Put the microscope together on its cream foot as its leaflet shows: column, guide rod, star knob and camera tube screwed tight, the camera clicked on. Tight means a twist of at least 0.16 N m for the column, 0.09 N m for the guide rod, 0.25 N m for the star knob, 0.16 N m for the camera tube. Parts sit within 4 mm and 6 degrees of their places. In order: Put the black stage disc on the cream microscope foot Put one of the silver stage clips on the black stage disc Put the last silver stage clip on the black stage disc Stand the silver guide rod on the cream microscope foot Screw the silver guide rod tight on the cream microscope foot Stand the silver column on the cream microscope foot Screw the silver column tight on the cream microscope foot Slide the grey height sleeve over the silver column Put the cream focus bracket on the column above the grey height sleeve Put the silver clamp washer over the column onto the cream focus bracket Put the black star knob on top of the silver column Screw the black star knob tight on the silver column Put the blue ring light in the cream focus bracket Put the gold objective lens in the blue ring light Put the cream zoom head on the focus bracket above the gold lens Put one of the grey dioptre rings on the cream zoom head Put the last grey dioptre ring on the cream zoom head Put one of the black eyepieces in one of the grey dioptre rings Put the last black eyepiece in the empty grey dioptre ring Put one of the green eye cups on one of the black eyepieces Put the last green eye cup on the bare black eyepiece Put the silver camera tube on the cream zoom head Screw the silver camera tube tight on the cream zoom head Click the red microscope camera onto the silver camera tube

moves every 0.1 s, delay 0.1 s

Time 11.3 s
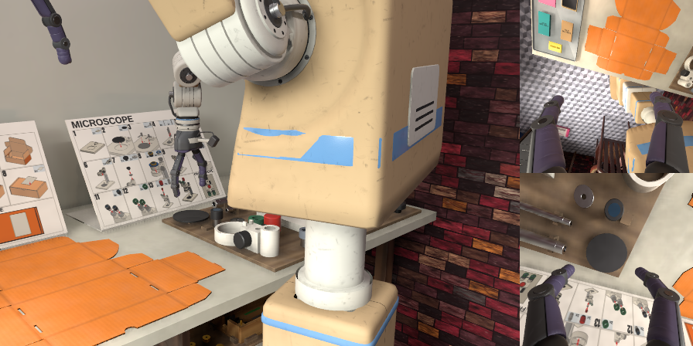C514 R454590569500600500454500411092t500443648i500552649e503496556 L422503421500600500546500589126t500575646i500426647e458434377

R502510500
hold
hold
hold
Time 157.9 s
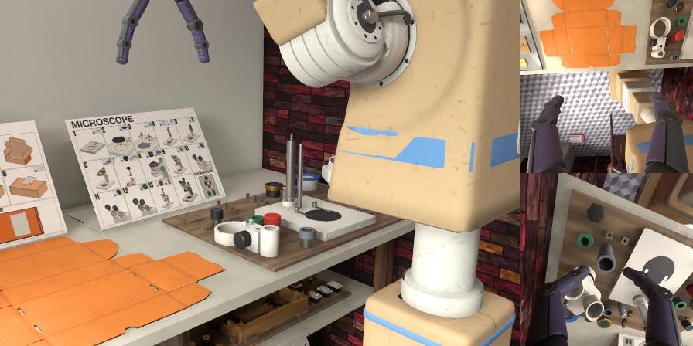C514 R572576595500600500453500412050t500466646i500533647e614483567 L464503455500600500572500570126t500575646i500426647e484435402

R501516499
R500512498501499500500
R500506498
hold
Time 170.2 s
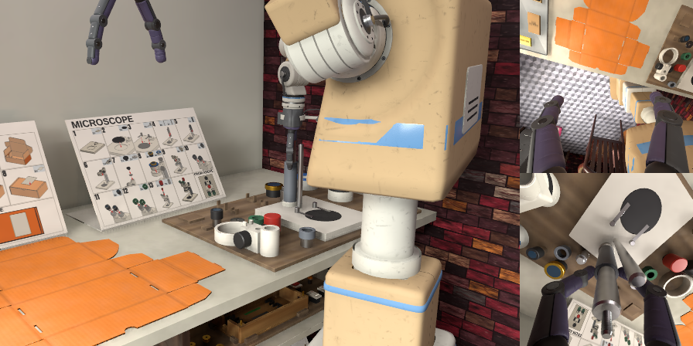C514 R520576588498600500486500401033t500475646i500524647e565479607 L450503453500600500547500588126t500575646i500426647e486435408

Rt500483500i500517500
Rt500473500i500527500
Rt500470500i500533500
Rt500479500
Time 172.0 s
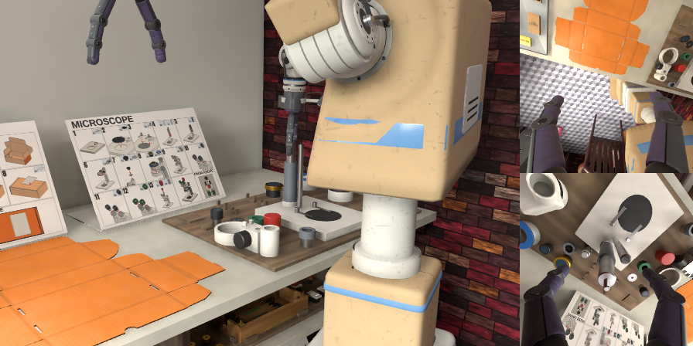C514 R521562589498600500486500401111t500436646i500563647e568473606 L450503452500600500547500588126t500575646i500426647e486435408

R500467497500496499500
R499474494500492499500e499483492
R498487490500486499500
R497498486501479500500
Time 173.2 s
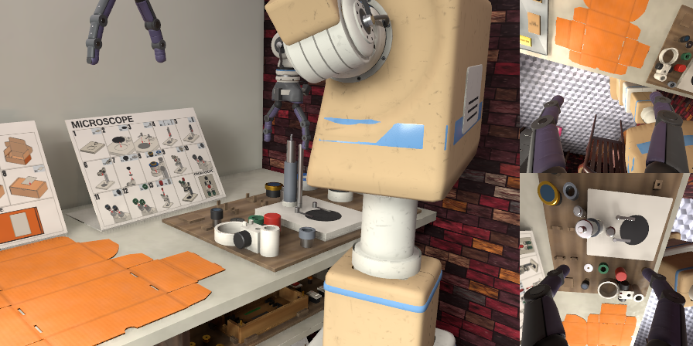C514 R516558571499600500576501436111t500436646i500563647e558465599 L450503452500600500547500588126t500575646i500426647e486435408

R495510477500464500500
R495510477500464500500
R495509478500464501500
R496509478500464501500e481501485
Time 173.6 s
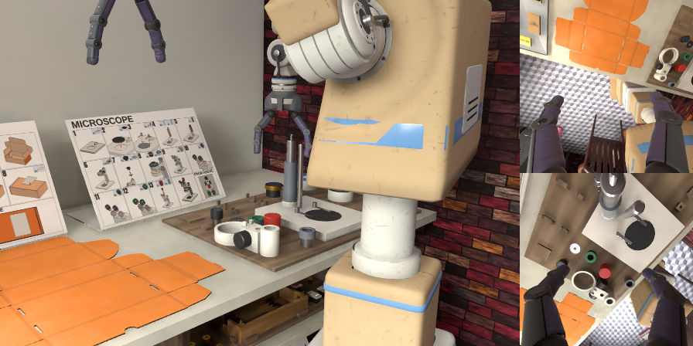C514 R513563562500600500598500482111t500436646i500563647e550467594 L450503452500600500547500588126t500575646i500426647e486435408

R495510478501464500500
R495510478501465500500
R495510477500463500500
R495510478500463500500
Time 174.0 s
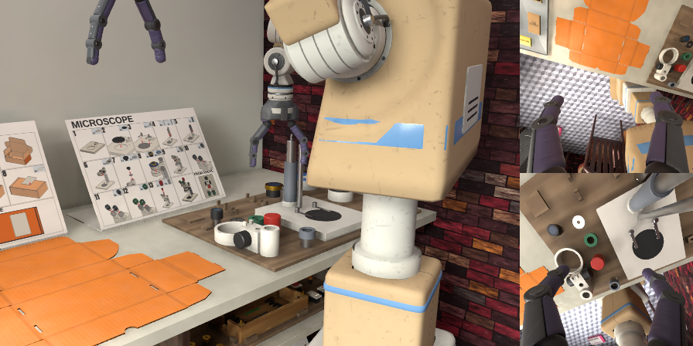C514 R511567553499600501595500532111t500436646i500563647e542467588 L450503452500600500547500588126t500575646i500426647e486435408

R495510478500464500500
R495510478500464500500
R495509478500464500500e485502483
R496510478500464500500e485503481
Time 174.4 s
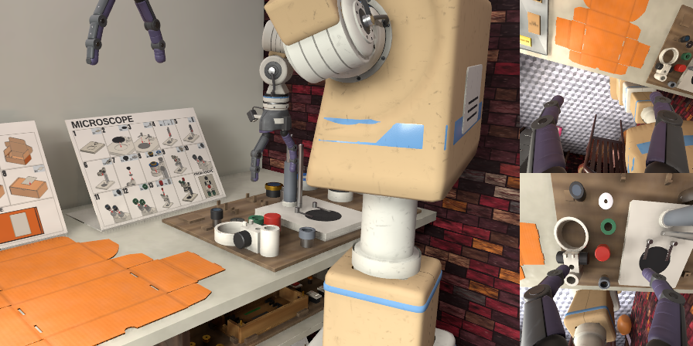C514 R509572544500600501566500575111t500436646i500563647e535470581 L450503452500600500547500588126t500575646i500426647e485435408

R495510478500463500500e485504480
R495510478500463500500e486505481
R495510478499463500500e487506480
R495510478499464500500
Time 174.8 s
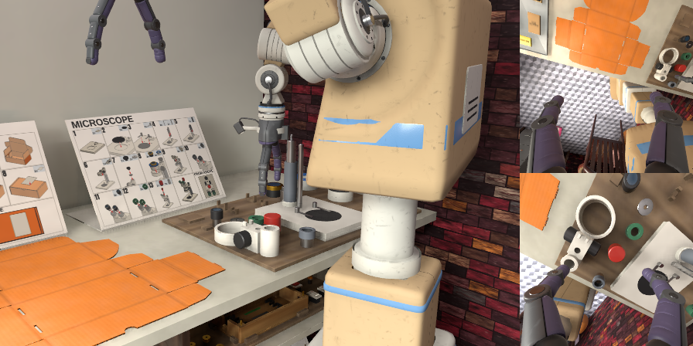C514 R506576535500600501519499598111t500436646i500563647e528471572 L450503452500600500547500588126t500575646i500426647e486435408

R496510479500464501500
R496510479500464501500
R495510478500463500500
R495509479500465500500
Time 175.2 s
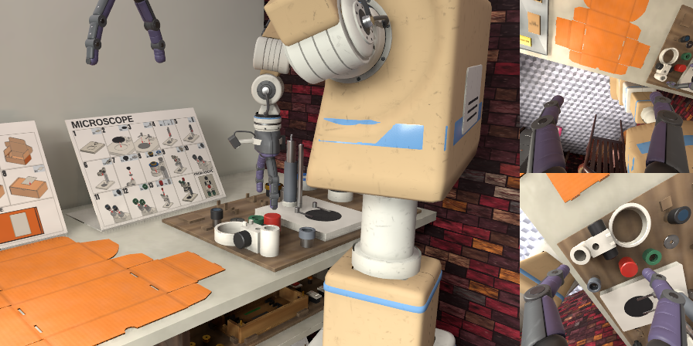C514 R504581526500600500469500595111t500436646i500563647e523474563 L450503452500600500547500588126t500575646i500426647e486435408

R497508482499469500500
R498507486499476500500e494511490
R499510491500484501500e495513496
R500512495500491501500
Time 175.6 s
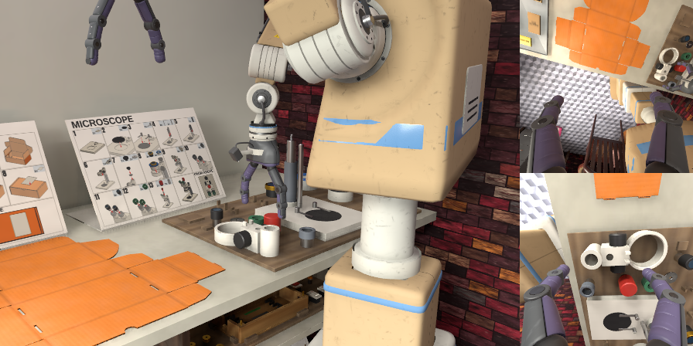C514 R502585519501600500434500575111t500436646i500563647e520477555 L450503452500600500547500588126t500575646i500426647e486435408

R501508498500496500500
hold
hold
R501499501
R501500501
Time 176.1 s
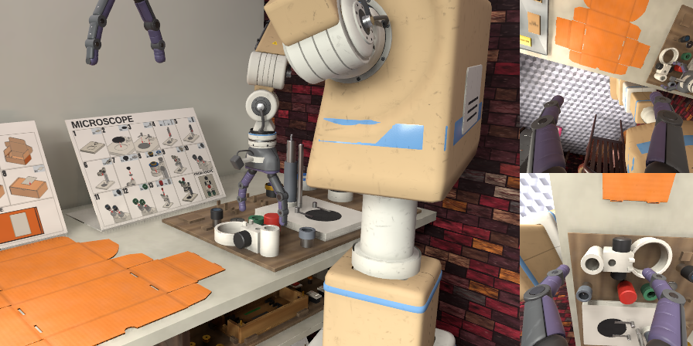C514 R502588518500600500430500571111t500436646i500563647e519480554 L450503452500600500547500588126t500575646i500426647e486435408

R501506501500501501500e499509505
R501512502e498518508
R501517502e497522505
R500519501
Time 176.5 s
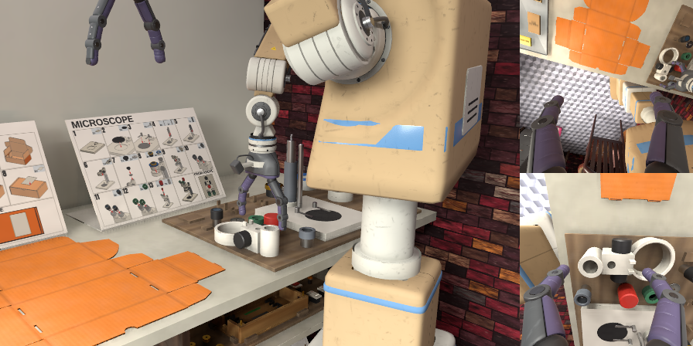C514 R502592518500600500431500572111t500436646i500563647e519484555 L450503452500600500547500588126t500575646i500426647e486435408

R501517500500500501500
R502514500e499517501
R502507501
R501502501
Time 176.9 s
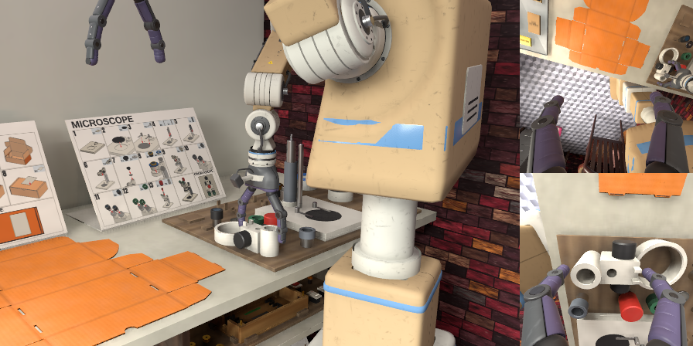C514 R502599518499600500431499572111t500436646i500563647e518491555 L450503452500600500547500588126t500575646i500426647e486435408

hold
hold
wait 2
R502499501
hold
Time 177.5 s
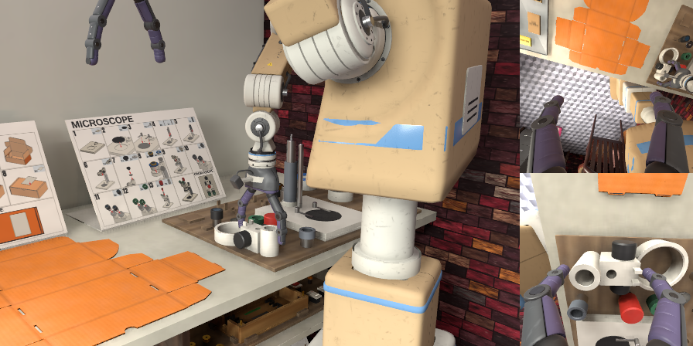C514 R501599519499600500431499572111t500436646i500563647e518492556 L450503452500600500547500588126t500575646i500426647e486435408

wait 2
Rt500506500i500495500
hold
Ri500495500
Ri500495500
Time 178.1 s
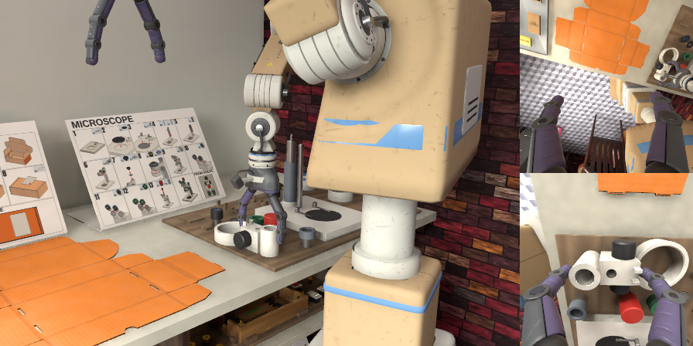C514 R502599519499600500431499572101t500441646i500559647e518492556 L450503452500600500547500588126t500575646i500426647e486435408

Rt500501500i500495500
Rt500502500i500495500
Rt500503500i500495500
Rt500503499i500499500
Rt500499500i500498501
Rt500510501i500482501
Rt500522500i500465497
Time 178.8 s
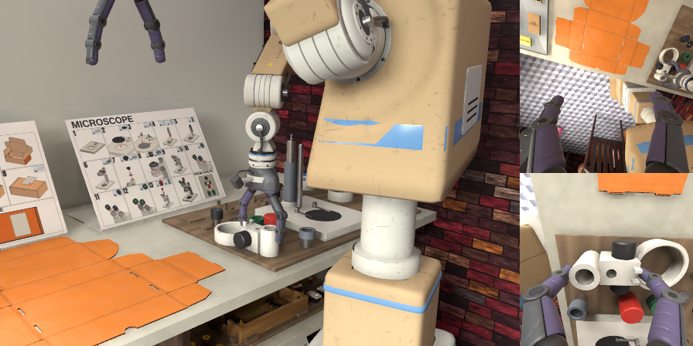C514 R502599519499600500431499572095t500443646i500554646e518492556 L450503452500600500547500588126t500575646i500426647e486435408

Rt500531498i500454492
hold
Rt500531497i500454491
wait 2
R501493501
R501484501
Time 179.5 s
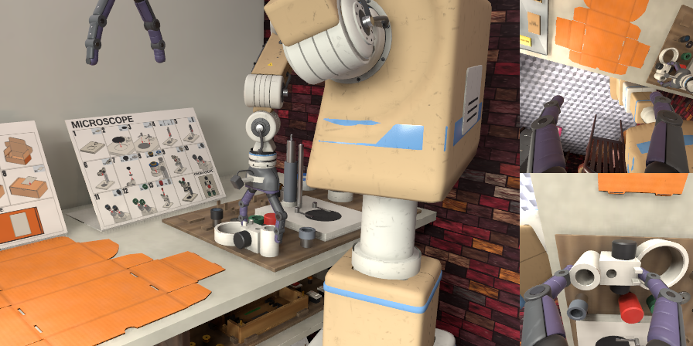C514 R502599519499600500431499572090t500446646i500552647e518492556 L450503452500600500547500588126t500575646i500426647e486435408

R501471501500505500500
R502457500500511500500
R501448500500518500500
R502444501500523500500
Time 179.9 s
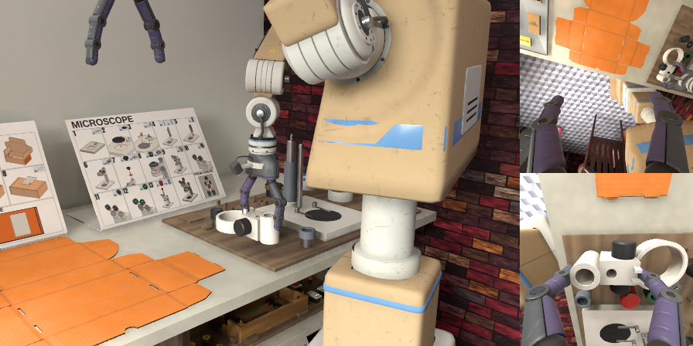C514 R502589519499600500436500577090t500446646i500552647e519485558 L450503452500600500547500588126t500575646i500426647e486435408

R503442505500529500500
R505447511500533500500
R507455518500536499500
R510468523500537499500
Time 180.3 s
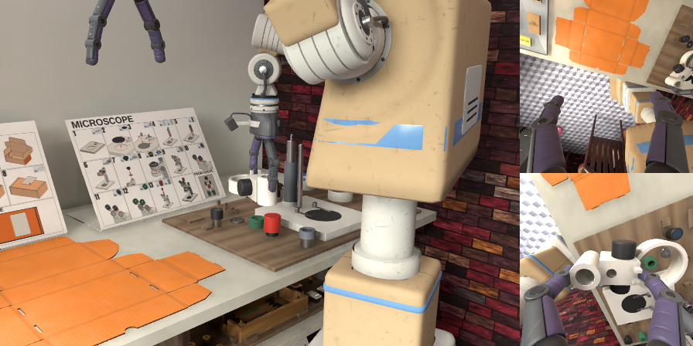C514 R502567521499600499469500595090t500446646i500552647e525472564 L450503452500600500547500588126t500575646i500426647e486435408

R512478527500537500500
R513483530500538500500
R513485532500537499500e519495526
R513486531501536499500e520492523
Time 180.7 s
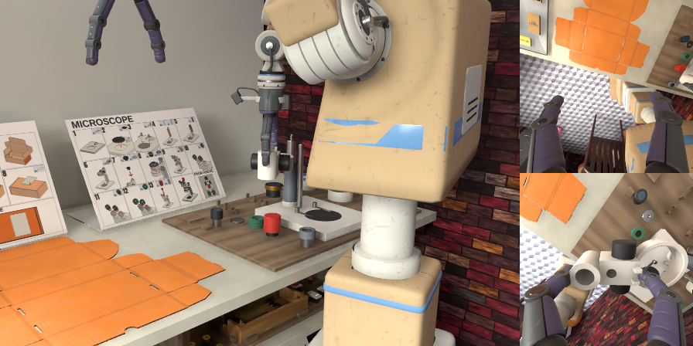C514 R506558531499600499522501598090t500446646i500552647e532467575 L450503452500600500547500588126t500575646i500426647e486435408

R513486531501537499500e523486519
R513486530500537499500e525487518
R513485531500537499500e526491519
R514486531501537499500e525494519
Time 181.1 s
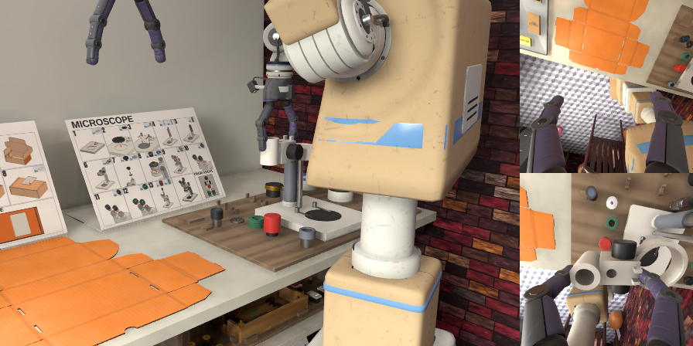C514 R511553544500600499568501573090t500446646i500552647e542463585 L450503452500600500547500588126t500575646i500426647e485435408

R513485531501537499500e526490514
R513485531501537499500e527490513
R513485531501537499500e527494513
R513486530500537499500e527493511
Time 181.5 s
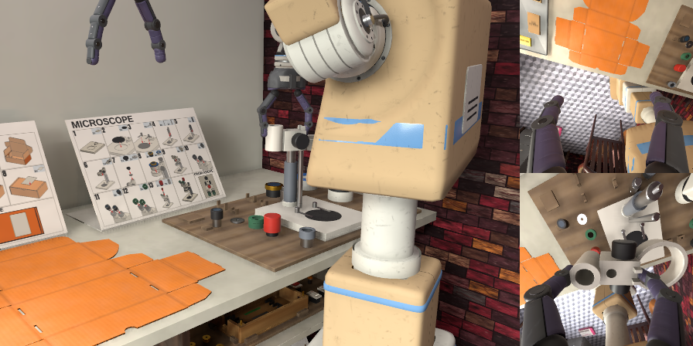C514 R516548557500600499596501529090t500446646i500552647e554460593 L450503452500600500547500588126t500575646i500426647e485435408

R512486530500537499500e526491507
R513485530501537499500e524493506
R513485530501537499500e523497507
R513485530501537499500e522494504
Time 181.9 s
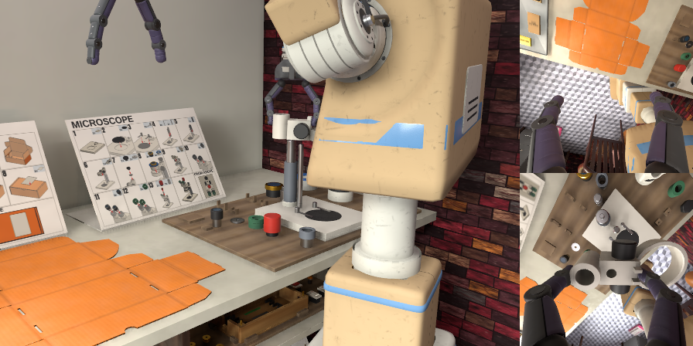C514 R520543570500600499597500477090t500446646i500552647e565457597 L450503453500600500547500588126t500575646i500426647e485435408

R511487526500532499500e518494501
R509490521500526499500e513498501
R506497514500519499500e506503503
R504506508501512499500e499506504
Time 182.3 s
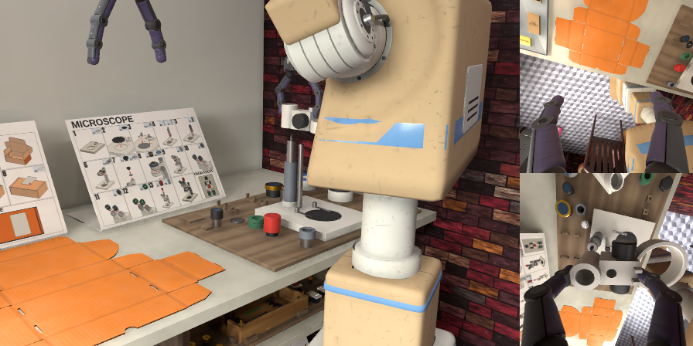C514 R525539581500600499577499436090t500446646i500552647e575456599 L450503453500600500547500588126t500575646i500426647e485435408

R503509504501506499500e496505503
R502505501e497503501
Re498500500
hold
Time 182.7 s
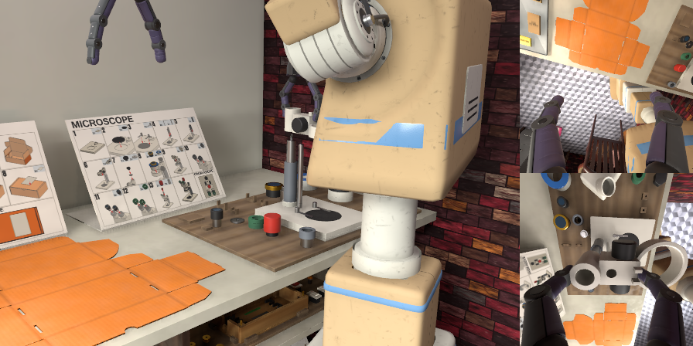C514 R526543584501600499569499427090t500446646i500552647e575458601 L450503453500600500547500588126t500575646i500426647e485435408

hold
hold
hold
R500497497
hold
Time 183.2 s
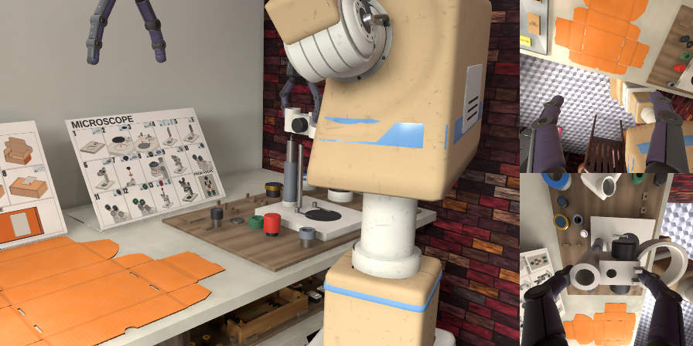C514 R526542584501600500569499427090t500446646i500552647e575458601 L450503453500600500547500588126t500575646i500426647e485435408

hold
hold
hold
R500499498499500499500
R500501497
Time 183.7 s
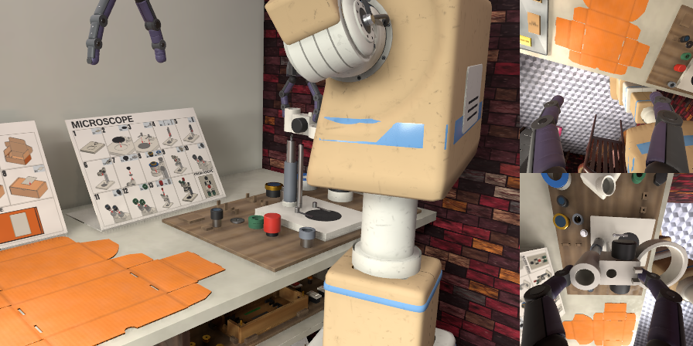C514 R525542584501600500569499428090t500446646i500552647e574458601 L450503453500600500547500588126t500575646i500426647e485435408

R501503497499500499500
R501503498
R501503499
R501502499
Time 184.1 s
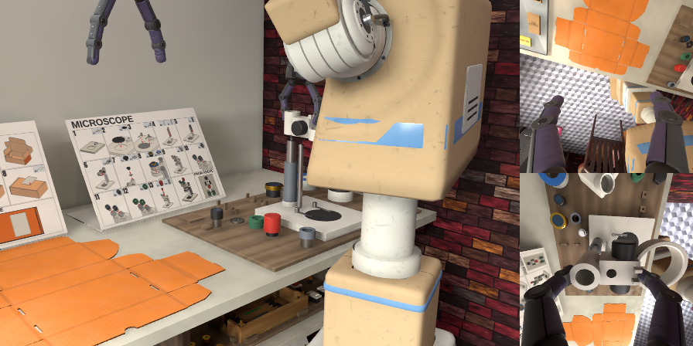C514 R525544583502600499569498428090t500446646i500552647e573459601 L450503453500600500547500588126t500575646i500426647e485435408

R501502499
R501503499
R501503499
R501503498
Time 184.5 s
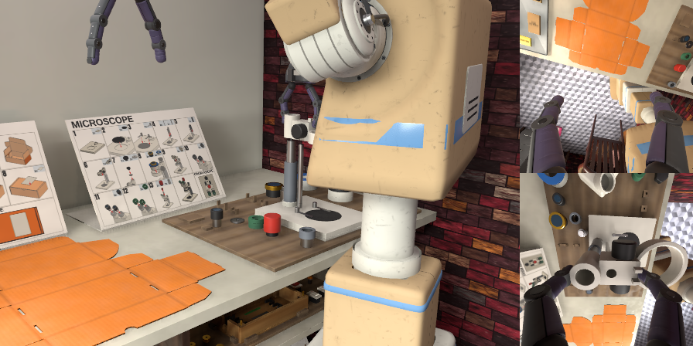C514 R525547583502600499569498428090t500446646i500552647e573460602 L450503453500600500547500588126t500575646i500426647e485435408

R501502498
R501503498
R501503499
R501503499
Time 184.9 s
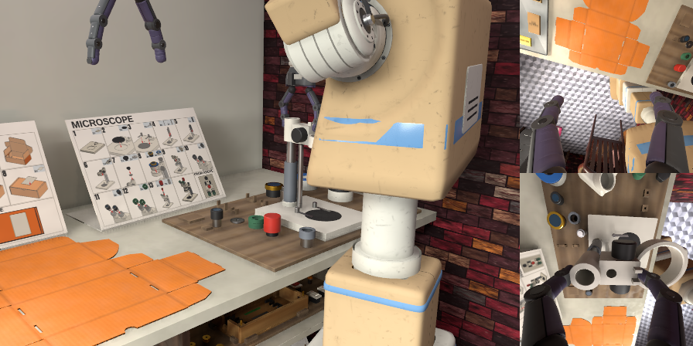C514 R525549583502600499569498428090t500446646i500552647e572462602 L450503453500600500547500588126t500575646i500426647e485435408

R501503498
R501502498
R501502498
R501503499
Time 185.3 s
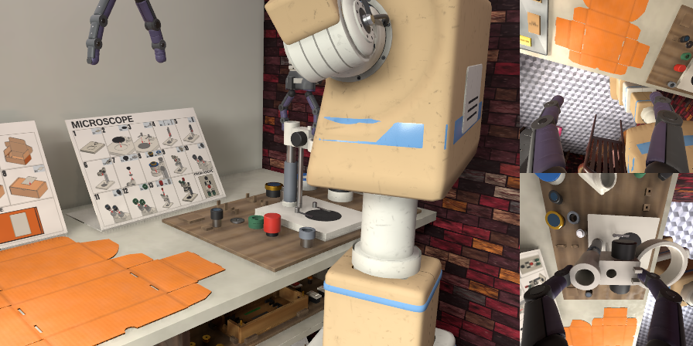C514 R525551583502600499569498428090t500446646i500552647e571463603 L450503453500600500547500588126t500575646i500426647e485435408

R501503499
R501503499
R501503498
R501503498
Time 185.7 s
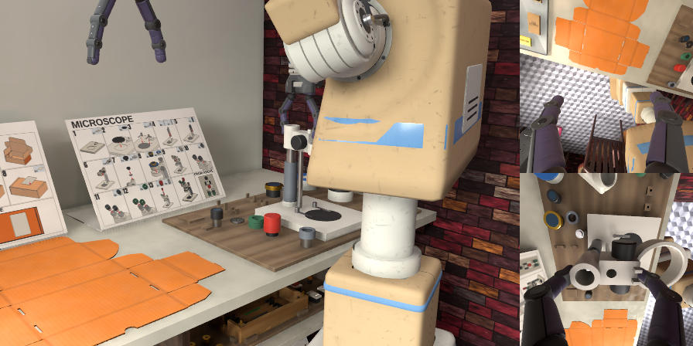C514 R525554583502600499569498428090t500446646i500552647e571464603 L450503453500600500547500588126t500575646i500426647e485435408

R501502498
R501503499
R501503499
R501503499
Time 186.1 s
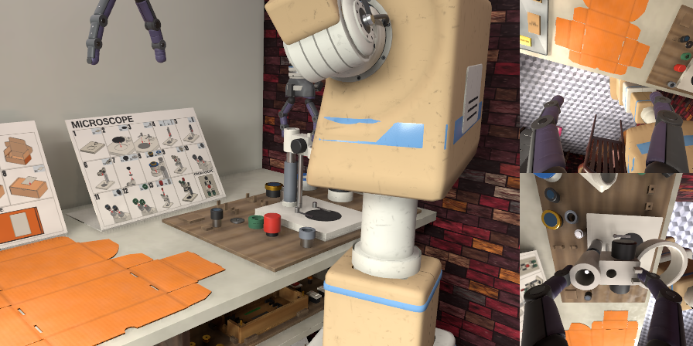C514 R525556583502600499569498428090t500446646i500552647e570465604 L450503453500600500547500588126t500575646i500426647e485435408

R501502498
R501502498
R501503498
R501503499
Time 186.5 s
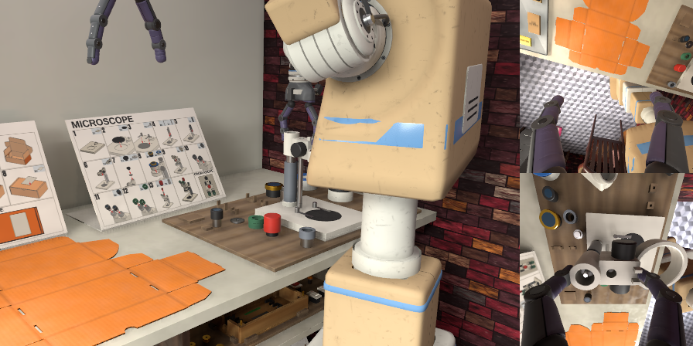C514 R525558583502600499569498427090t500446646i500552647e569467604 L450503453500600500547500588126t500575646i500426647e485435408

R501503499
R501502498e497500499
R501502498e497500499
R501503499e497502500
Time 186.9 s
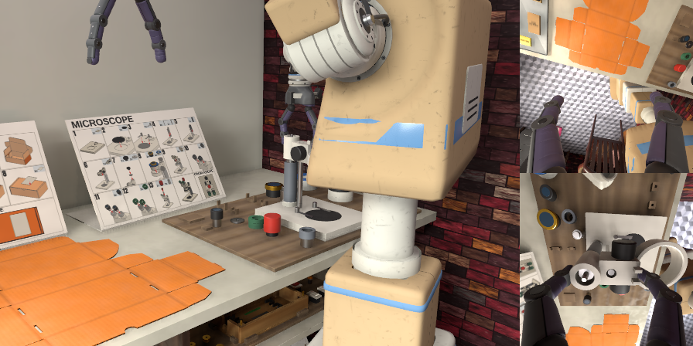C514 R525561583502600499569498427090t500446646i500552647e569468604 L450503453500600500547500588126t500575646i500426647e485435408

R501503499e498505502
R501503499e497507502
Re498504501
hold
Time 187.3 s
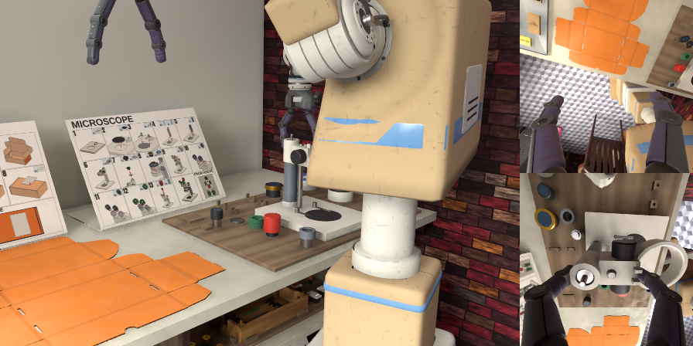C514 R525563583502600499569498428090t500446646i500552647e568469605 L450503453500600500547500588126t500575646i500426647e486435408

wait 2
R501499498t500516500i500476498
Rt500499500i500500501
Rt500498500i500502500
R501498499t500497500i500504500
Rt500492500i500509500
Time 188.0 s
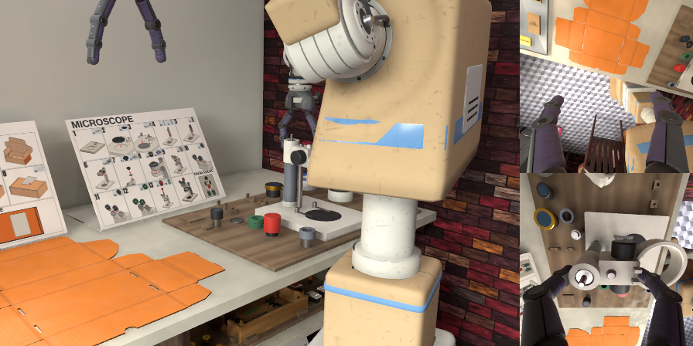C514 R525563583502600499569498427094t500443646i500554647e568470605 L450503453500600500547500588126t500575646i500426647e486435408

hold
Rt500497500i500505499
Ri500501499
hold
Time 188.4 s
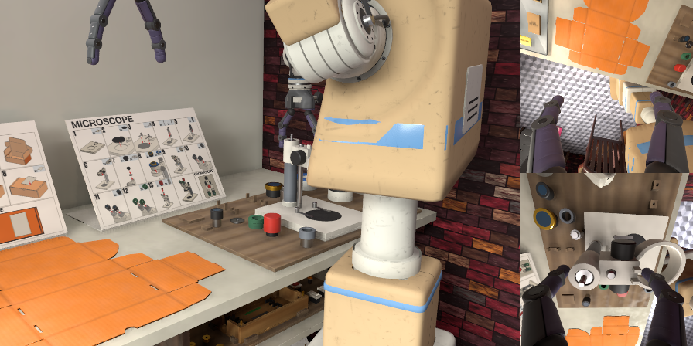C514 R525563583502600498569497428108t500437646i500562647e568470605 L450503453500600500547500588126t500575646i500426647e486435408

Rt500501500
R501492499
R501482499
R501475499
R501474499
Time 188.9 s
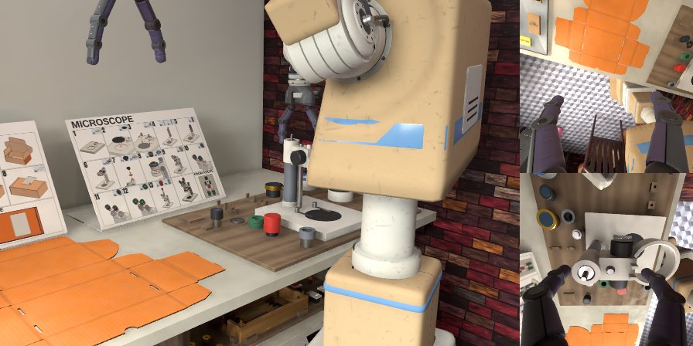C514 R525559583502600498569497428108t500438646i500562646e569468605 L450503453500600500547500588126t500575646i500426647e486435408

R500480499
R500490499500500500500
hold
R501499499
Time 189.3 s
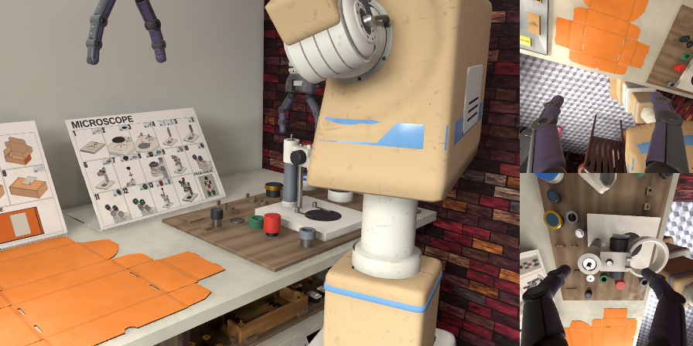C514 R525553583502600498569498428108t500438646i500562646e571465604 L450503452500600500547500588126t500575646i500426647e485435408

hold
Rt500499500i500501500
Rt500496501i500504501
Rt500492501i500508501
Rt500491500i500510500
Rt500493499
hold
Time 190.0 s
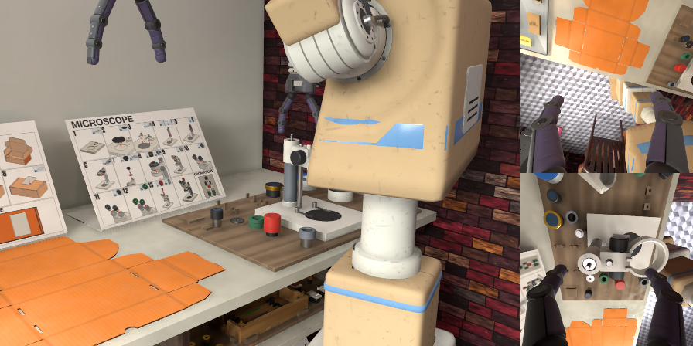C514 R525553583502600498569498428124t500429647i500570647e571465604 L450503453500600500547500588126t500575646i500426647e485435408

Ri500501500
hold
hold
R494498496500506500500t500512500i500488500
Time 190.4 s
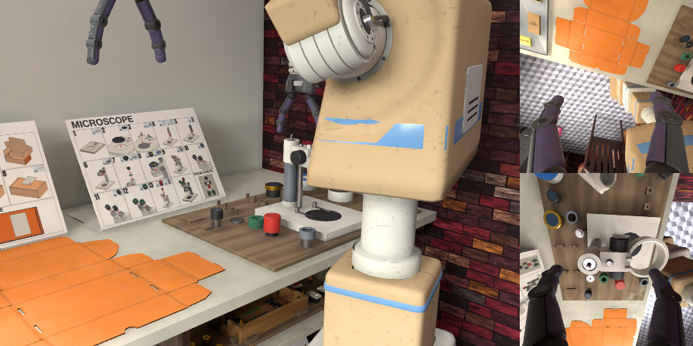C514 R525553583502600498569498428126t500426646i500574647e571465604 L450503453500600500547500588126t500575646i500426647e486435408

R486497492500514500500t500513500
R475498487501523500500t500511500i500489500
R467502483501530501500t500507500i500490499
R462513483501532501500t500505500i500489500e459506484
